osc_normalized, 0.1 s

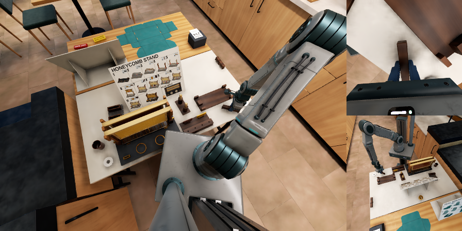R 432 -173 827, 0 0 -100, 99 -16 0, 20. Base. Head 8 66. Camera -17 158 1599, 40 6 -91, 14 -99 0

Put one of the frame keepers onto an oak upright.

[-0.001, 0.009, 0.059, 0.000, 0.000, 0.000, 0.79, 0.000, 0.000, 0.000, 0.000, 0.000]
